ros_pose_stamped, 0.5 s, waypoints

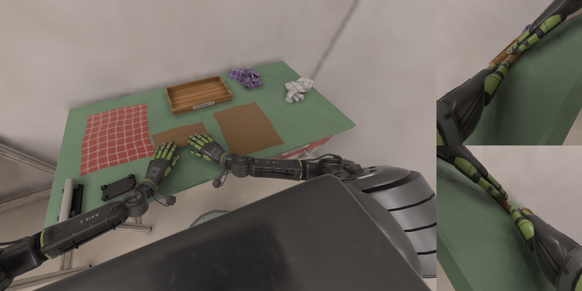R 413 -69 819, 42 23 -88, 76 44 48, 30, tips 55 104 75, 27 143 97, 4 155 101, -18 146 96, -40 123 85. L 409 86 819, 41 -23 -88, -77 44 -47, 30, tips 55 -104 74, 27 -143 97, 4 -154 101, -18 -146 96, -40 -123 85. Base. Head -20 58. Camera 86 -23 1428, 50 -18 -85, -34 -94 0
right_pose: {position: {x: 0.4132, y: -0.0691, z: 0.8192}, orientation: {x: 0.483, y: 0.840, z: 0.211, w: 0.126}}
right_gripper: {position: 0.0303}
right_thumb: {thumb_x: 0.0554, thumb_y: 0.1038, thumb_z: 0.0748}
right_index: {index_x: 0.0265, index_y: 0.1435, index_z: 0.0971}
right_middle: {middle_x: 0.0042, middle_y: 0.1546, middle_z: 0.1009}
right_ring: {ring_x: -0.0179, ring_y: 0.1456, ring_z: 0.0964}
right_little: {little_x: -0.0397, little_y: 0.1228, little_z: 0.0846}
left_pose: {position: {x: 0.4092, y: 0.0856, z: 0.8194}, orientation: {x: -0.487, y: 0.839, z: -0.208, w: 0.123}}
left_gripper: {position: 0.0301}
left_thumb: {thumb_x: 0.0554, thumb_y: -0.1038, thumb_z: 0.0744}
left_index: {index_x: 0.0267, index_y: -0.1435, index_z: 0.0971}
left_middle: {middle_x: 0.0042, middle_y: -0.1545, middle_z: 0.1006}
left_ring: {ring_x: -0.0177, ring_y: -0.1456, ring_z: 0.0964}
left_little: {little_x: -0.0397, little_y: -0.1231, little_z: 0.0852}
base: {forward: 0.0000, left: 0.0000, turn_left: 0.000}
head: {pan: -0.348, tilt: 1.012}

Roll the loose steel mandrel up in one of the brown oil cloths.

right_pose: {position: {x: 0.4309, y: -0.0696, z: 0.8173}, orientation: {x: 0.485, y: 0.841, z: 0.207, w: 0.121}}
right_gripper: {position: 0.0280}
right_thumb: {thumb_x: 0.0558, thumb_y: 0.1040, thumb_z: 0.0740}
right_index: {index_x: 0.0264, index_y: 0.1430, index_z: 0.0975}
right_middle: {middle_x: 0.0041, middle_y: 0.1495, middle_z: 0.1061}
right_ring: {ring_x: -0.0169, ring_y: 0.1426, ring_z: 0.0994}
right_little: {little_x: -0.0397, little_y: 0.1233, little_z: 0.0850}
left_pose: {position: {x: 0.4276, y: 0.0851, z: 0.8186}, orientation: {x: -0.488, y: 0.840, z: -0.205, w: 0.121}}
left_gripper: {position: 0.0288}
left_thumb: {thumb_x: 0.0558, thumb_y: -0.1038, thumb_z: 0.0748}
left_index: {index_x: 0.0266, index_y: -0.1429, index_z: 0.0976}
left_middle: {middle_x: 0.0043, middle_y: -0.1515, middle_z: 0.1036}
left_ring: {ring_x: -0.0177, ring_y: -0.1436, ring_z: 0.0984}
left_little: {little_x: -0.0395, little_y: -0.1227, little_z: 0.0858}
base: {forward: -0.0002, left: -0.0002, turn_left: 0.000}
head: {pan: -0.347, tilt: 1.012}
